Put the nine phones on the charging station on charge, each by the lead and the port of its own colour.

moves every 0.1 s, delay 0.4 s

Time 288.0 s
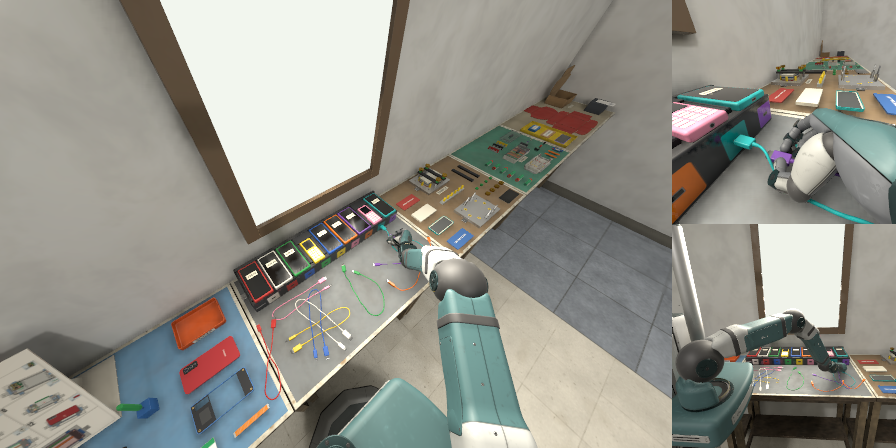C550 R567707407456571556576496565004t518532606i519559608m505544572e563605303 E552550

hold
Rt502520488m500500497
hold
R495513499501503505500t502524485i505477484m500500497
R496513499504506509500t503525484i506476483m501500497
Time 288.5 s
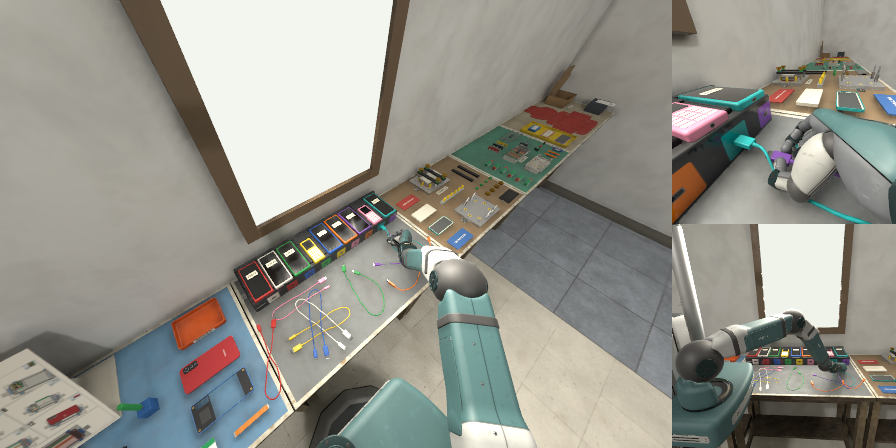C550 R567706407456571556576496565004t518533607i518559609m506545568e562605303 E552550

R496513499504505510500i506476482
R495514498502503507500t503526482i506476481m501500497
hold
hold
R495511498t502525483i505477483
R497508499498502504500t502523485i505478485
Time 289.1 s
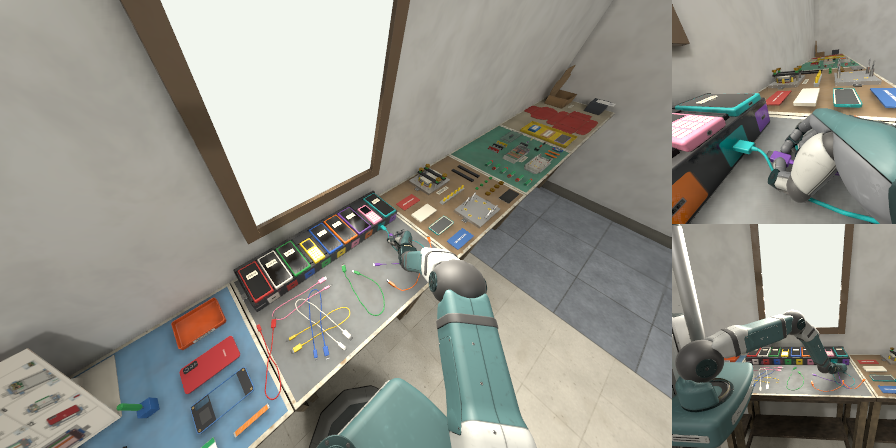C550 R567706408454564562579497561004t519532608i518558609m505545565e563607303 E552550

R499503500t502522486i505479486
R501498501t501521487i504480487
R503489502499502503500i504481487
R506480503500502502500t501520488
R510476504500502501500t501516491i503484490m500500499
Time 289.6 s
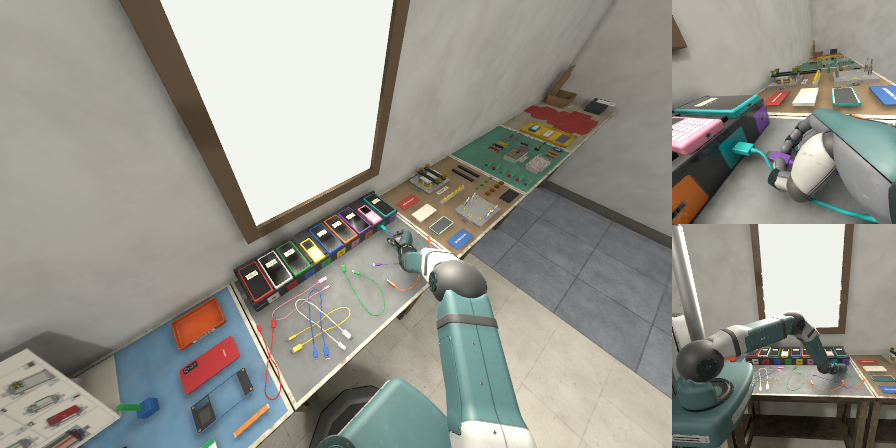C550 R567706407454563562580499560004t519533608i518558609m506545564e563606302 E552550

R513479506500502501500t501512493i502488493
R518487511500502500500t500510494i501490494
R521495515500503500500
R520505515t500510495
R516513514499502500500
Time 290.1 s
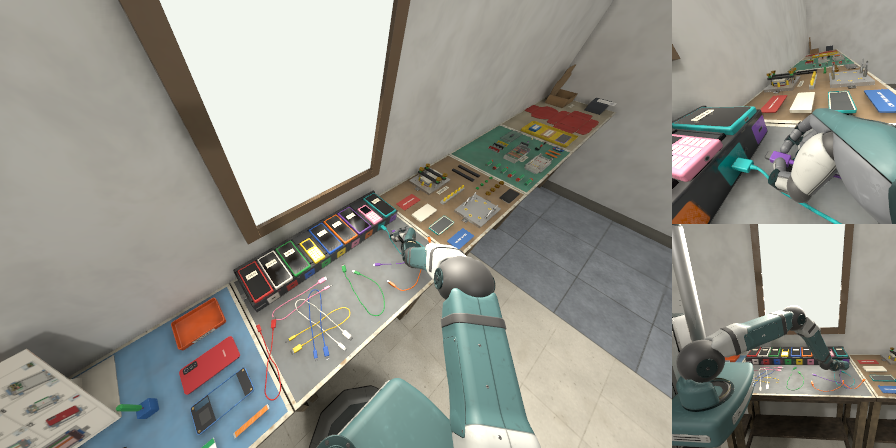C550 R572697409455563563582501557004t518532608i519558609m506545562e564599301 E552550

R510519512499500499500i502489494
R505522509
R501523506499499499500i502490495
R500520504499499499500
R499515503i502490494
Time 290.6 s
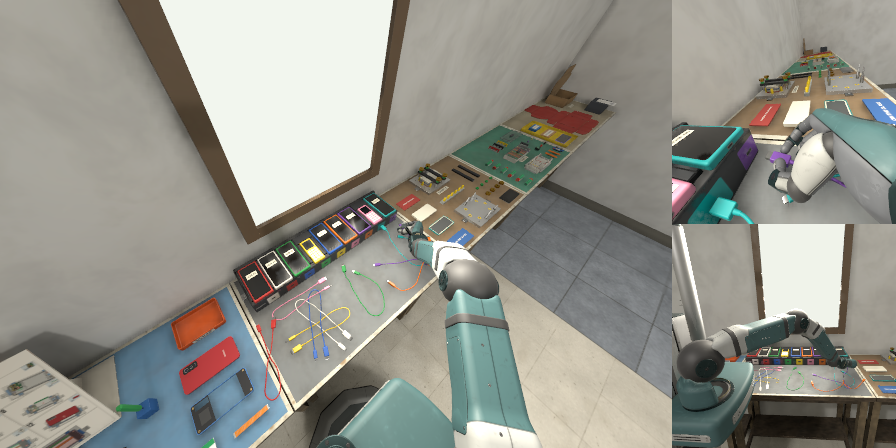C550 R580700416457564564584502555005t518532608i518558609m506545562e567609301 E552550

R499513501t500511495m500500501
R499513501t500512494i503488493
Rt500514493i503487492
Rt500516493i502485492
Rt500517491i499484490
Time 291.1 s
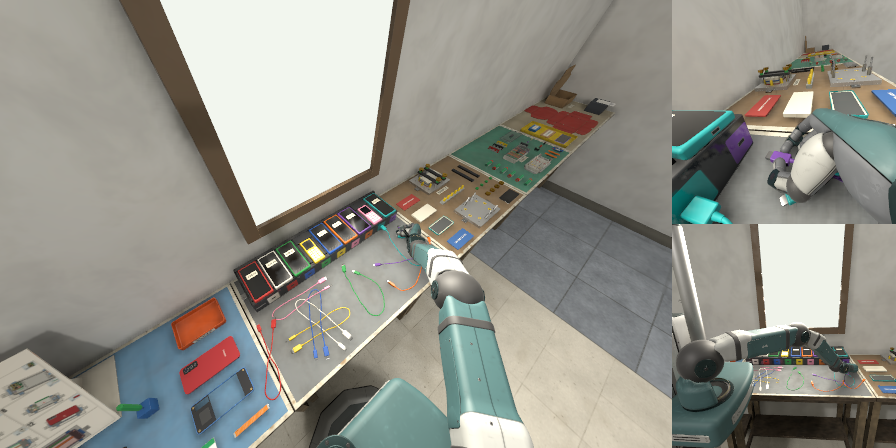C550 R580707419457565563583501556005t519532607i518558609m506545562e567619303 E552550

R501502501500500500500t501518491i499483489
hold
R500503500
Rt501519490
hold
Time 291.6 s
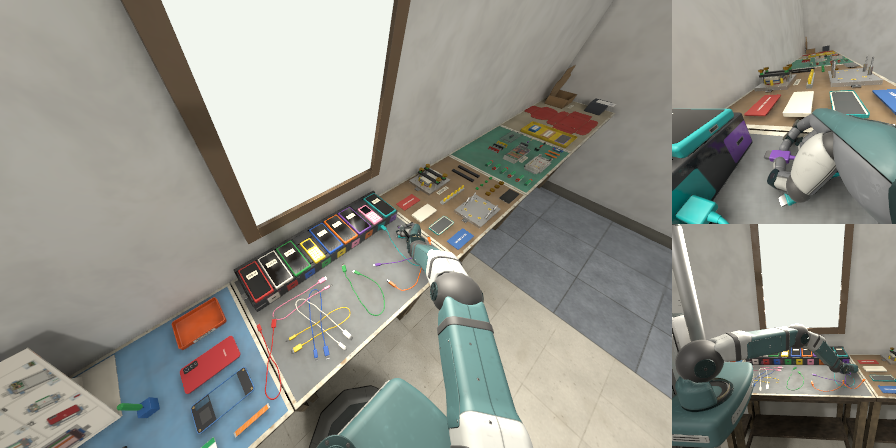C550 R581707419458565563583500556004t518532607i519558609m506545563e568619302 E552550

R500500500500500500500
hold
hold
hold
Rt501517490
Rt500509496i501491496
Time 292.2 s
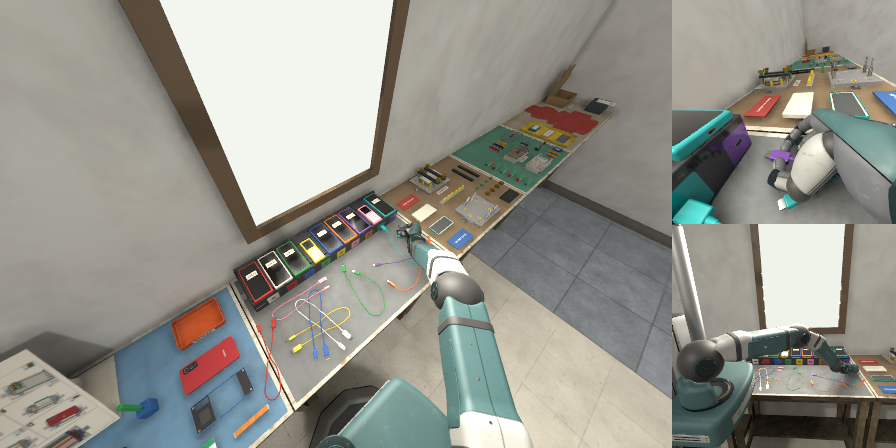C550 R581707419458565563583499556004t518532607i519558609m506545563e568619302 E552550

Rt500499500i500500501
R500501500t500497500i500502500
Rt500495501i500505499
Rt499491500i499511498m500499503
Rt498491500i498512498m500499507
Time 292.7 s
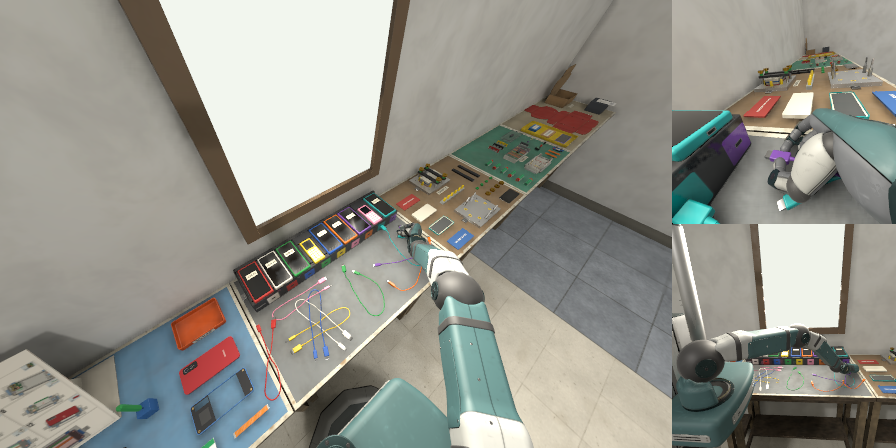C550 R581707419458565563583499556005t518532607i519559610m506545563e568619302 E552550

Rt498492500i499507499m500500506
Rt498495499i499500500m500500505
R497504499m500500505
R494510496500499500500t498499499m500500506
R493512495t499503500
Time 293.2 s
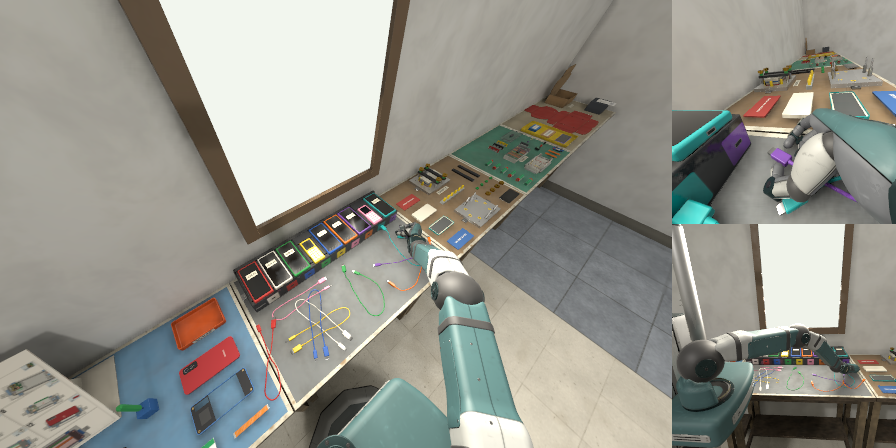C550 R581707419458565563583500556021t518522607i517571607m506544569e568619302 E552550

R495512496499499500500m500500501
R496512497t499504501
Rt499506499i501492497m500499498
Rt500517495i503482492m500500497
R498512499t501525489i505476486
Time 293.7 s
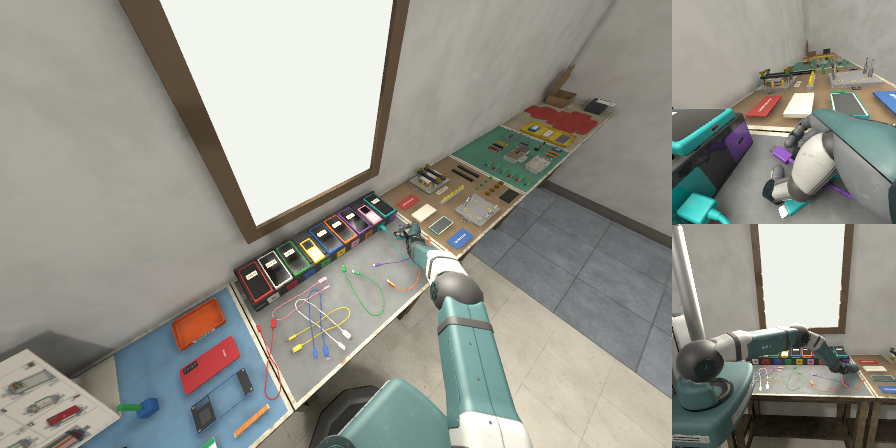C550 R580707419458565564582498557020t518523606i517570608m506544575e567619302 E552550

R498513501t499497501i499506503m501499500
R497513502t498494502i498511505
Rt498493502i498512505m501499501
Rt497493502i499506502
Rt497494502
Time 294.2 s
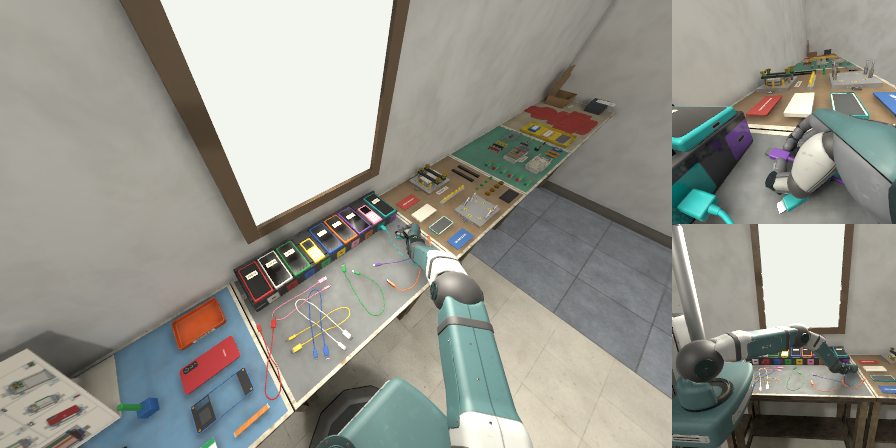C550 R580708419458565563582497557006t519531605i519560604m506544573e568619303 E552550

R500502502500500500500m500501502
Rt496495502
Ri499502501m500501502
Rt496499501i500499500m500501500
Rt496499501m500500499
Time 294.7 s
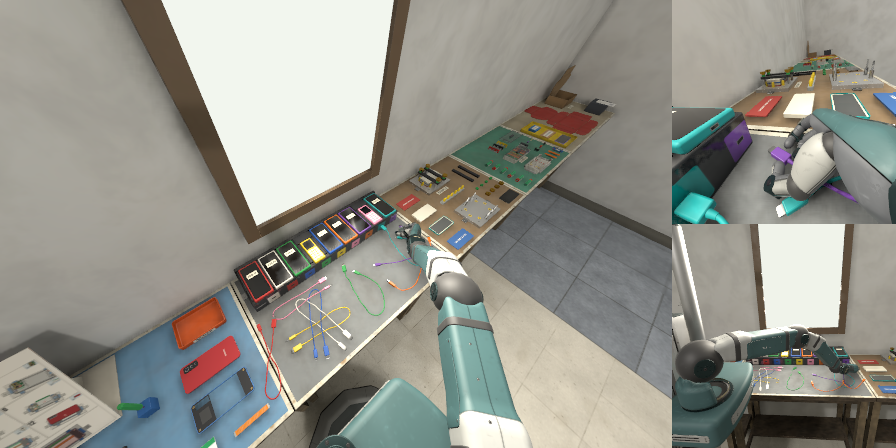C550 R582707419459566563582497557018t518523607i517570608m506543574e568619302 E552550

R499505500t497499501i500498499
Rt497499501
R499506500t497499501
Rt497499501
Rt498499501
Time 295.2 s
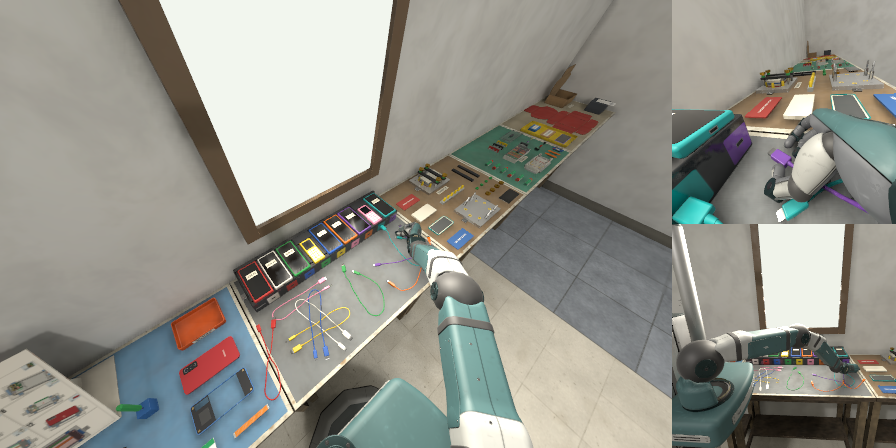C550 R581707419458565563582497557017t517525606i517569608m506543574e568619302 E552550

Rt498499501
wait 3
R502505500t499499501
hold
hold
R502505500
hold
hold
R501507500t498499501
R501509500
R501511500
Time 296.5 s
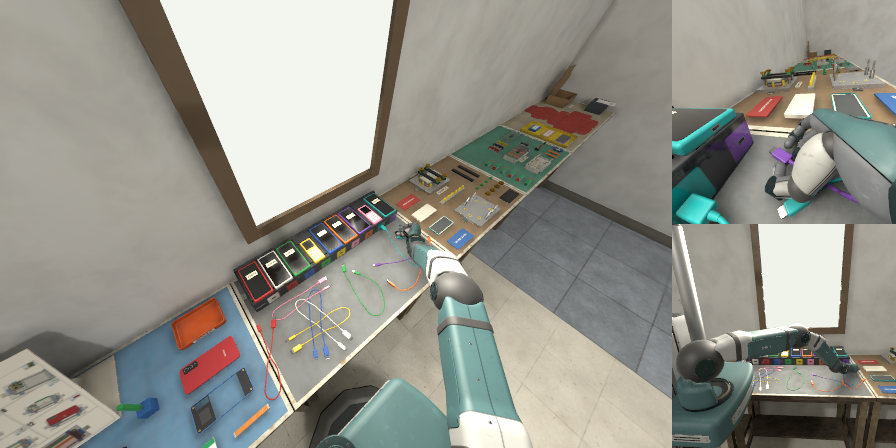C550 R580707419458565563582497557015t517526605i517568608m506543574e568619302 E552550

R501512500
R501513500
R501514500
Rt497500501m500501501
R501514500i500500501
hold
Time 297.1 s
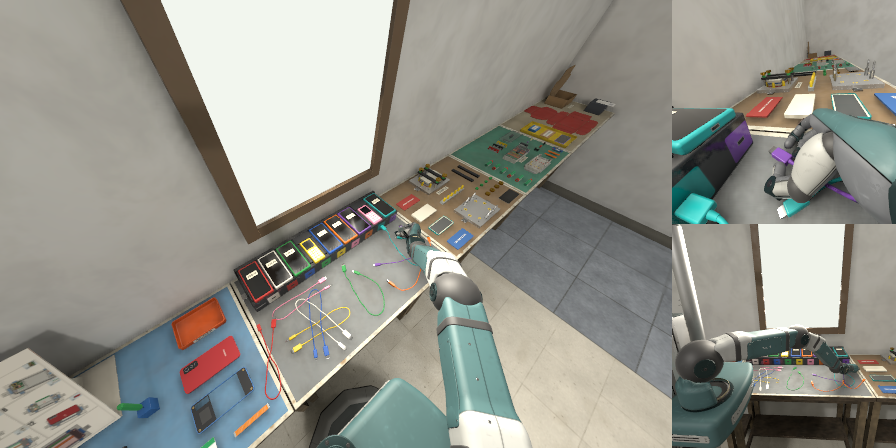C550 R580707420458565564582497557015t518526605i517568607m506543574e568620303 E552550

R501515500
hold
Ri499500501
R500514500t495500500
hold
R500514500
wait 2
Rt494501500
Ri499501502
Rm500501502
Ri498502502
Rt493502500
hold
R500515499m501500500
Ri498503501m500500499
Rm500499499
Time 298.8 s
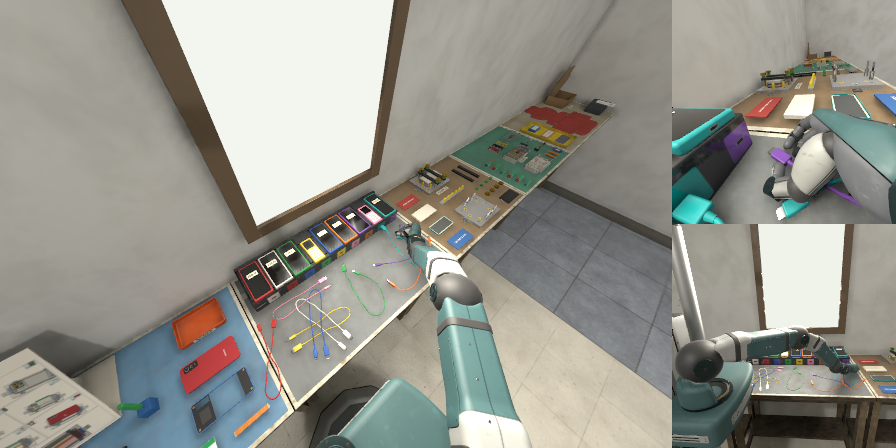C550 R581707420459565564582496557016t518525605i517567608m506544575e568621303 E552550

Rt492502500
R500514500i498503501m500499499
hold
Ri498503501m500500499
hold
Ri498503502
hold
Rt492501500
hold
hold
Ri498504502
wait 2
R500506502497499499500
R498509501495498498500
R498511501
R499513500498499499500
R499513500i499501501
R499513500498500500500
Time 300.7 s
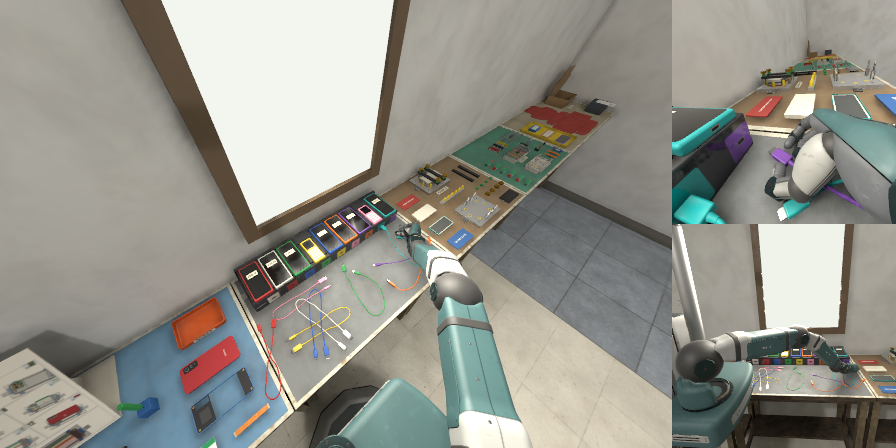C550 R581707420458567561582498558016t516525605i517570609m506544574e568619302 E552550

hold
Rt495501500i499500500
hold
Ri499499500
R499514499t496501501
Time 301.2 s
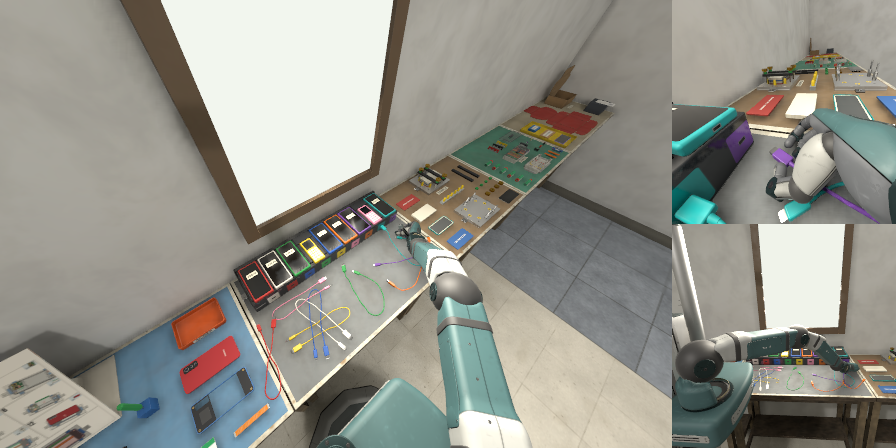C550 R580707420458568560581498558016t516526604i517570608m506544574e568620303 E552550

Ri499498501
Rm500500501
Rt497500501i500497500
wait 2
Ri499496501
Rt497500501
Rt498500501
hold
Ri500496500
hold
Rt498501501
hold
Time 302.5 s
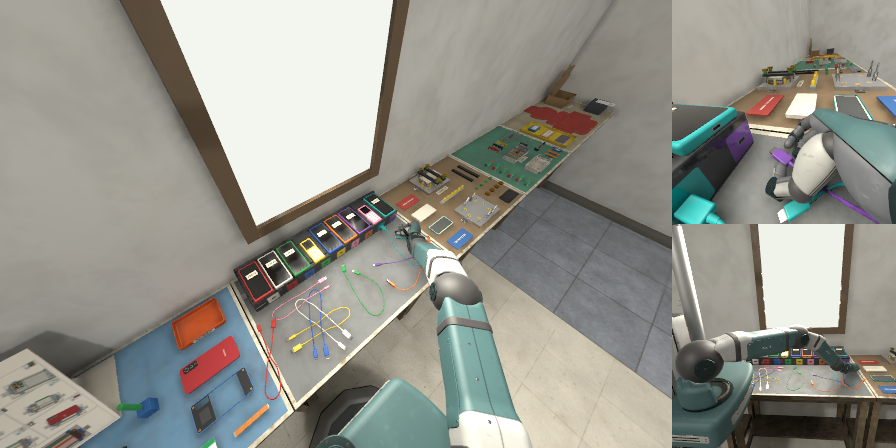C550 R580707420459568560581498558016t516526605i517569608m506544575e568620303 E552550

hold
Rt498500501
R498514499
hold
Ri499497500
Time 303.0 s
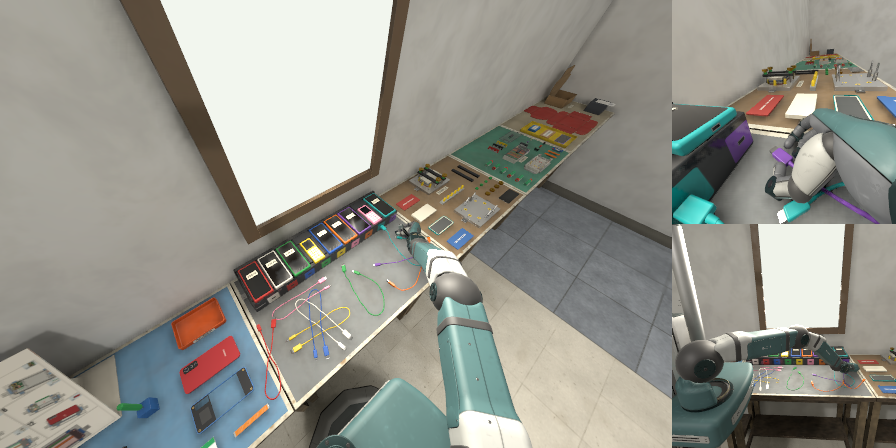C550 R580707420459568560581498558015t517526605i517568608m506544575e568620303 E552550

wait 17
Rt498499502
hold
hold
hold
R498514499
hold
Ri499498500
hold
hold
hold
hold
hold
hold
hold
R499505500499500500500
R499507499
R499505499500501501500t498498502
R500503498
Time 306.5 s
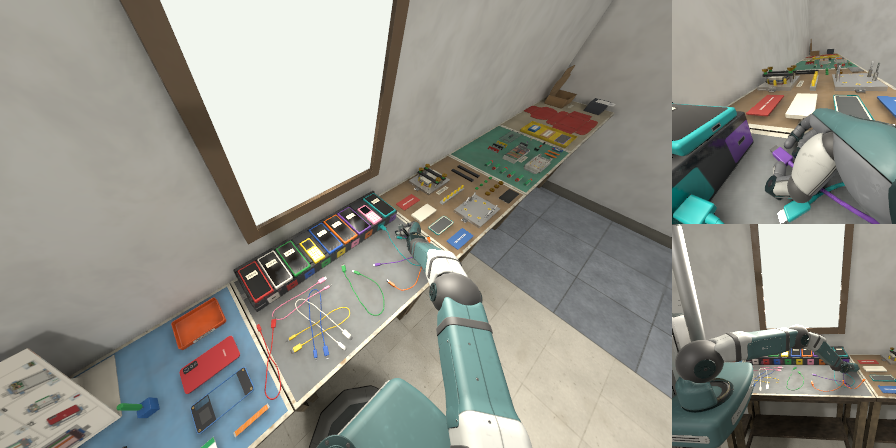C550 R580707420459568560581498558015t517526605i517568608m506544575e567620303 E552550

Rt498496502i499499499
hold
Ri499500499
Rt499496501i500501500
hold
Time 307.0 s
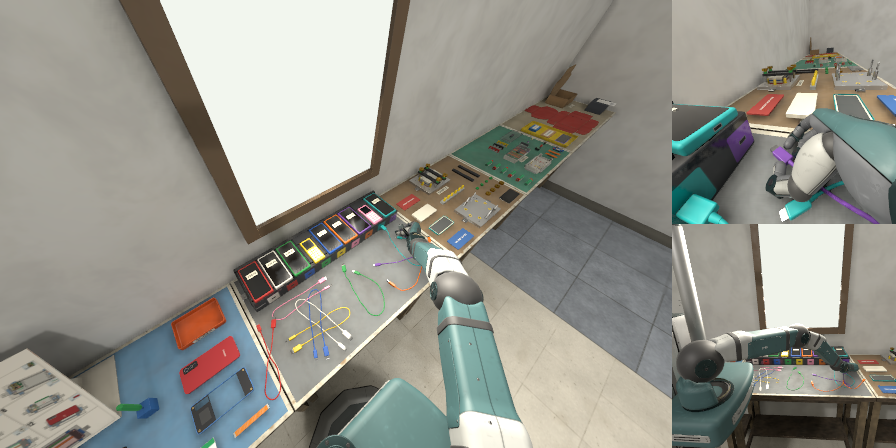C550 R580707419458568560581499558013t517527606i517567608m506544575e567619302 E552550

R501503500
R501503501500500499500t498496501
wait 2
Rt499498500i500501500
hold
Rt499501501i500496501
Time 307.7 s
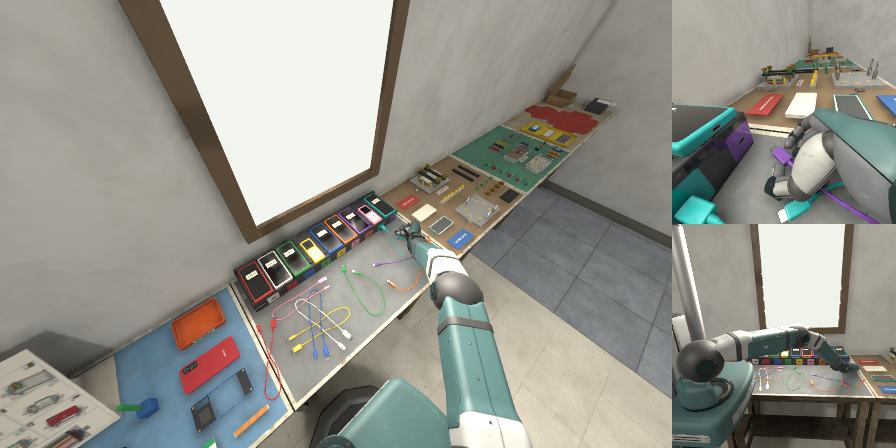C550 R580707420458568560581499558016t517525605i517568607m506544575e567619302 E552550

Rt499502501
R500505500t500503501i500495500
R500508500t500504501i500495500
R500510500t500504501i501495500
R500511499t500504500i501495500
R499512499t499504500i501495500
R499512499499500500500t498505500i500495500
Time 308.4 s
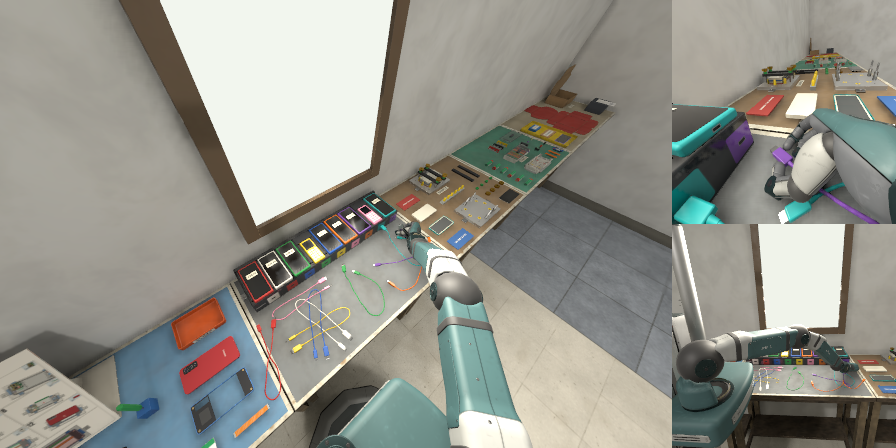C550 R581707420458568560581498558012t518527607i518563608m506544575e567620302 E552550

Ri500495500
R498513499t498503498i500497498m500500499
Rt498510495i501490495m500500497
Rt500517491i503484491
Rt500519490i503483490m500500497
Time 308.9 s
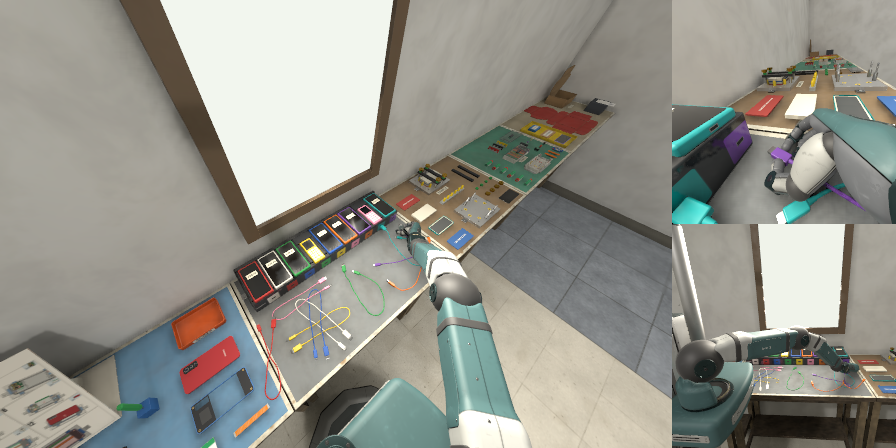C550 R581708421459568561581497558007t520530607i519561608m506543575e568621302 E552550

Rm500500497
Ri504483490m500500497
Ri503482490m500500497
Rt500519490m500500497
R498512498499500501500t500521488i504480488m500500497
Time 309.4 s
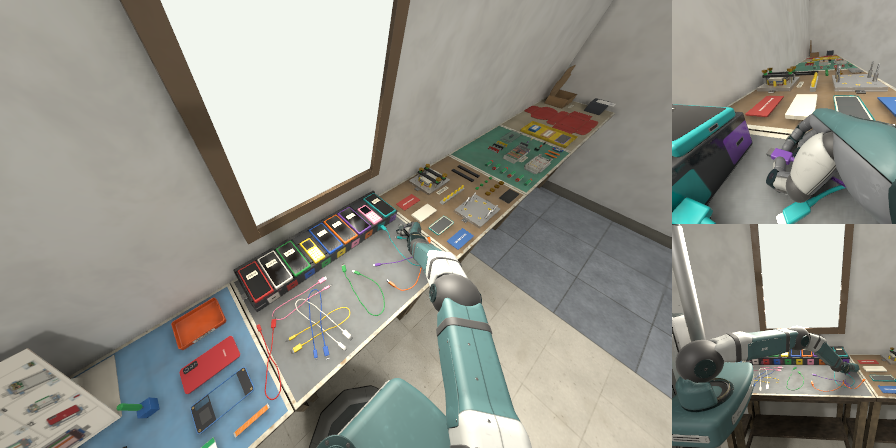C550 R581708421459568561581497558005t520532606i519559607m506544572e568621302 E552550

R498512498501502503500t500523486i504478486
R497513498503503506500t501524485m501500497
R497513498502503505500i504477485
Ri505477484m501500497
R497513498499501502500t501525484m501500497
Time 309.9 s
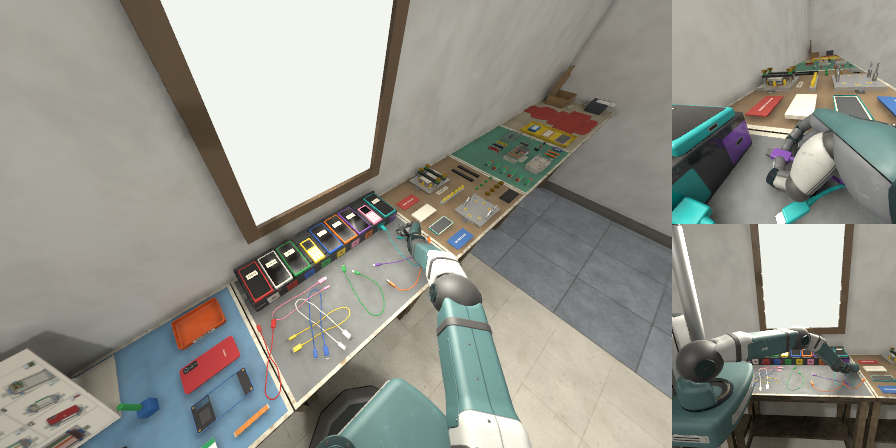C550 R581708421459567562582497558005t520533606i519559607m506545568e568621302 E552550

hold
hold
R497510498496500501500
R497506498494499499500t501524485i505478485
R497502498493498499500
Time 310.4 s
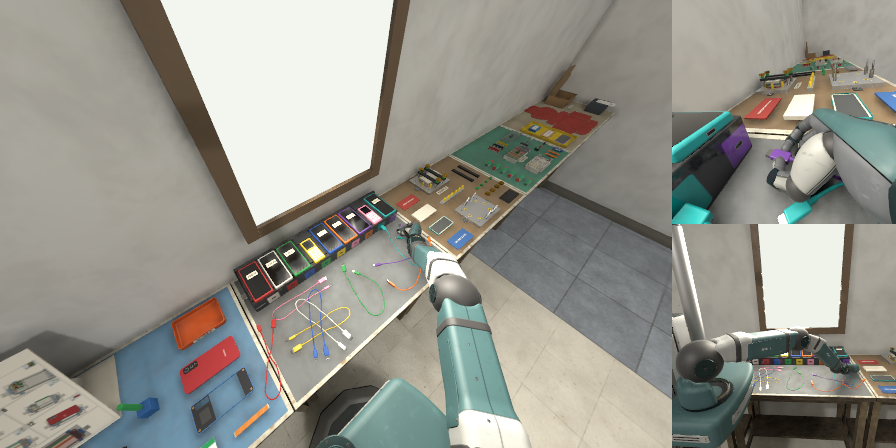C550 R581707421458563565583497556005t520532607i518559608m506546567e568622302 E552550

R496497498494498499500t501523485m500500498
R491492499
R487489501500498501500t501521487i505479486m500500498
R490491502t500518490i504482489m500500498
Rt500514492i503486491m500500498
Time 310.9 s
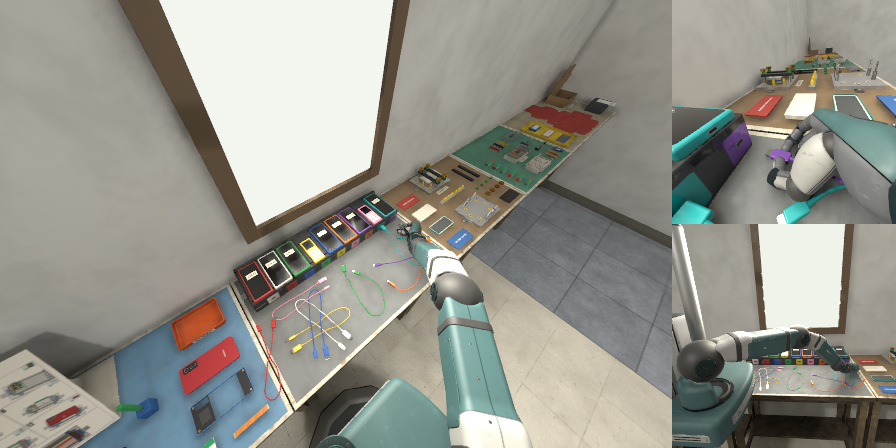C550 R581707419458569559581500558005t520533607i518559608m507546565e568619302 E552550

Rt499511494i502488493
hold
Rm500500501
R499499501
R497495507502498498500
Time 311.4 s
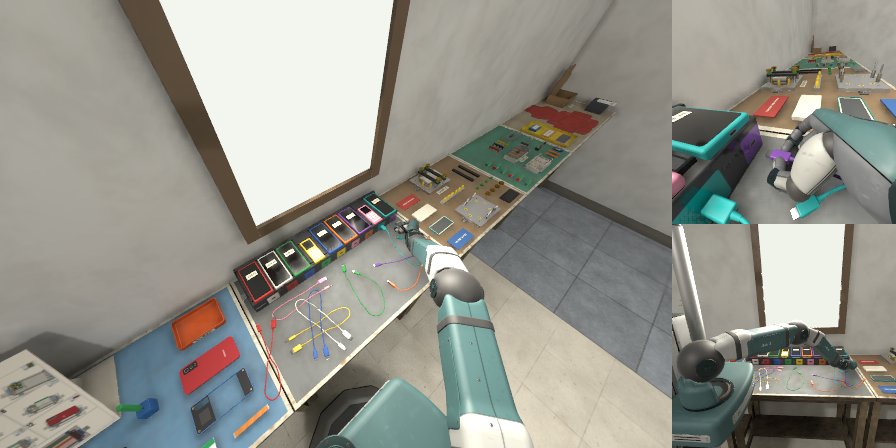C550 R577704420457569558581500559005t519533607i518559609m507546562e566616302 E552550

R494491512505497496500
R494493511505497496500
R496497507503498497500
R498499505501498498500
R498500503501499499500
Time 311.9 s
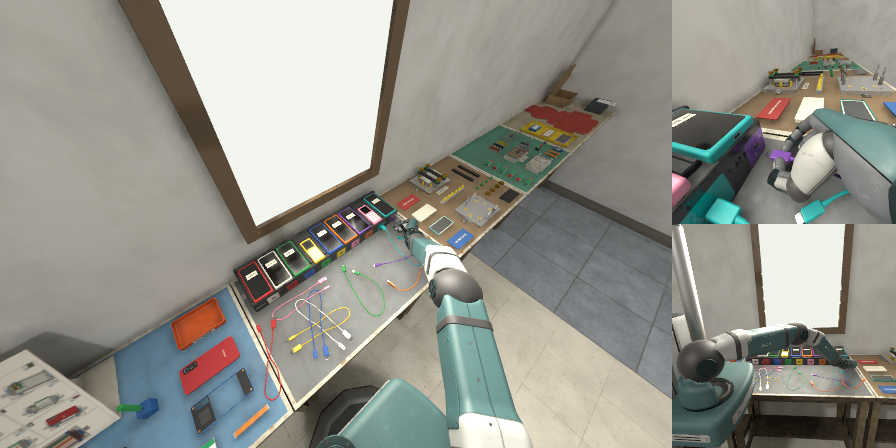C550 R576702423458568559579496561005t519532607i518559609m506546562e565617302 E552550

R498500502
R499500500
R499499500
R498498500t500510495i502489493m500499500
Rt501511494i503488492
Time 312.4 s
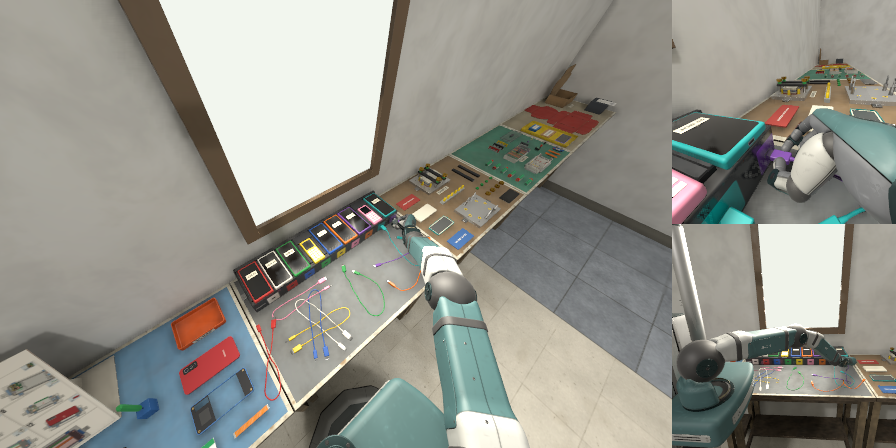C550 R574701425458568560577492563005t519533607i518559609m506546562e565620302 E552550

R499500501
Rt501513493i503486491
R498501501t501516491i501484490
Rt501518490i502482489
Rt502520489i504480487
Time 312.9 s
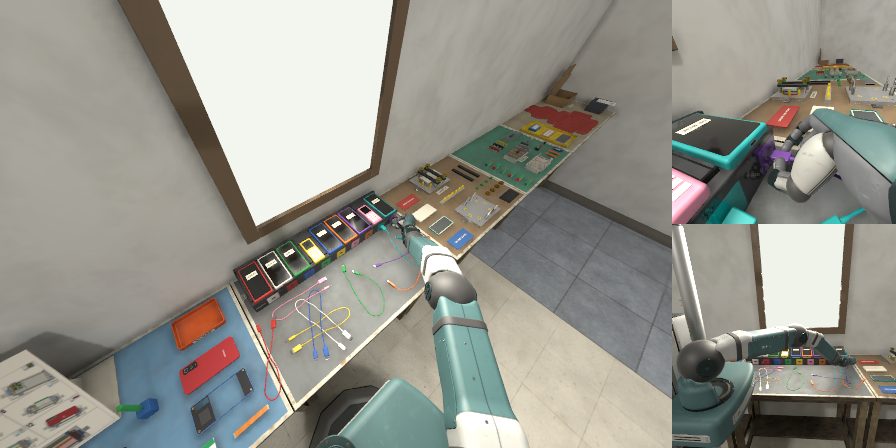C550 R574701426458568560577492563004t519533606i521559609m506545563e564620302 E552550

Rt502521487i504479485
hold
hold
hold
hold
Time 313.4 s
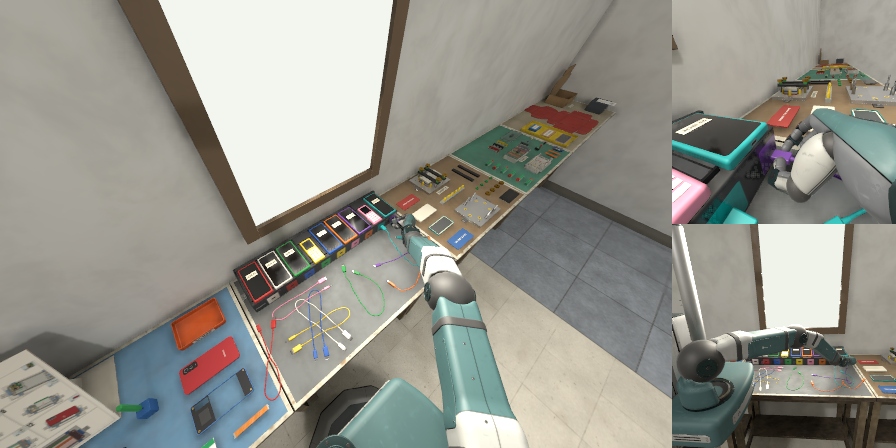C550 R574701426458568560577492563004t519533607i518559609m506545562e564620302 E552550

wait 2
R499501500t501518490i503482488
R498501501t501515492i503484490
R498502501t500512493i502486492
R497501501499499499500t500511494i502488493
Rt500510495i502489494
Rt500509496
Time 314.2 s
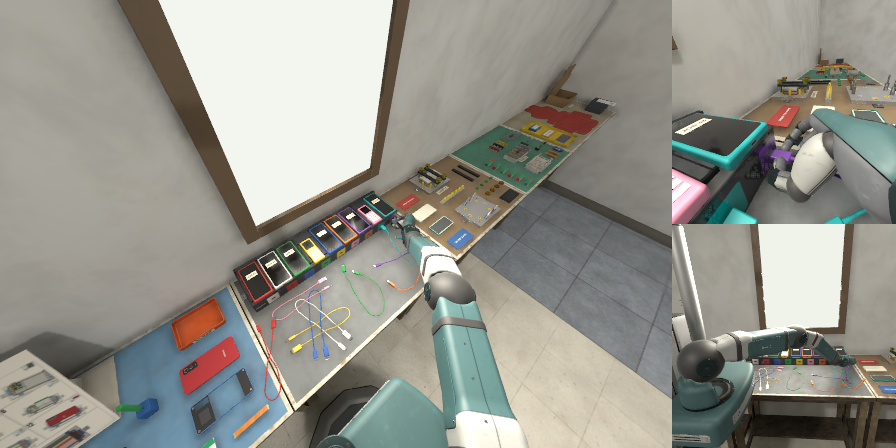C550 R574701426458568560577492563004t519533607i519559609m506545562e564621302 E552550

R498501500500500500500t500508496i501490495
hold
hold
Rt500510495i502488493m500500501
Rt501518490i504481488m500500502
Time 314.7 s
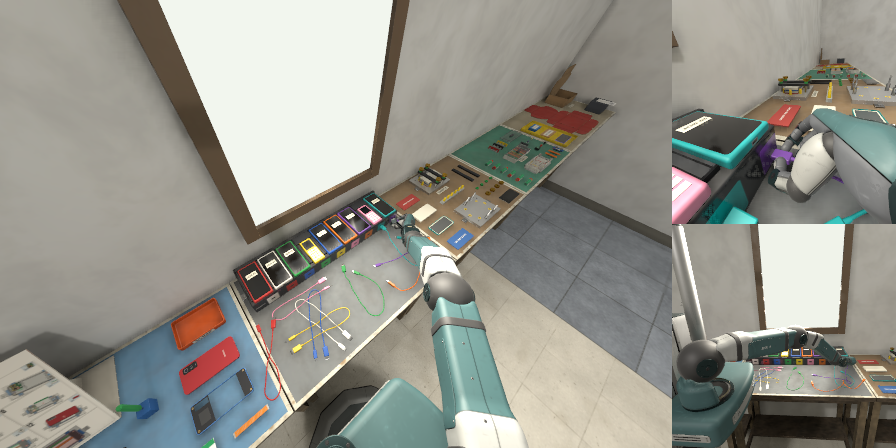C550 R573701426458568560577492563004t518533607i518559609m506545562e564621302 E552550

R497500502t503526482i506474480
R496500503t503527482m500500501
R495499504m500500499
R494499504501499500500
R494499505i506473479
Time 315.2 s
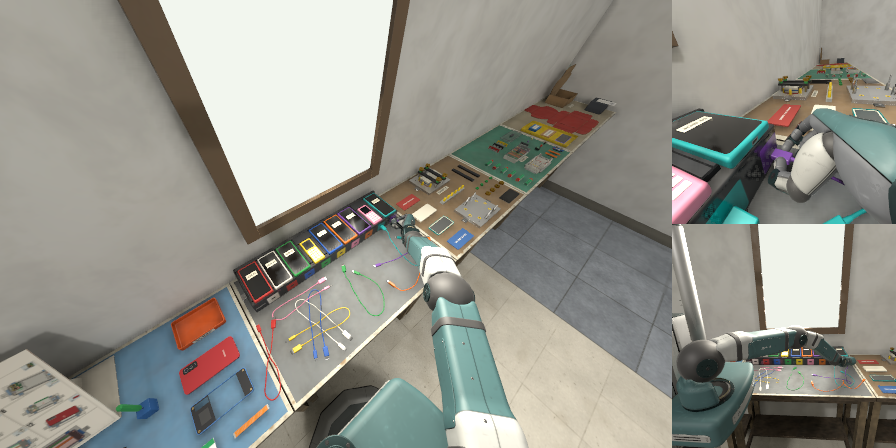C550 R573701426458568560577492563004t518533606i518559609m506545564e564621302 E552550

R494499505
hold
R495499503
hold
hold
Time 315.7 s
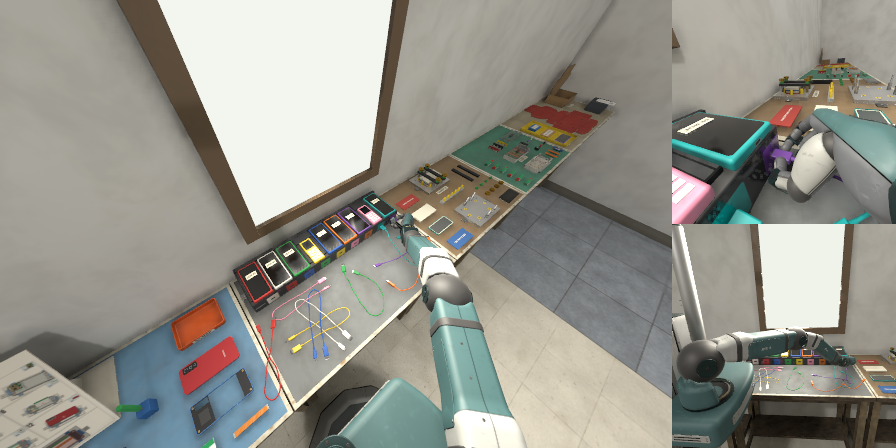C550 R572701427458568560577492564004t518534606i518560609m507545563e563623302 E552550

R499500500500500500500
hold
hold
hold
R500500500500500500500
hold
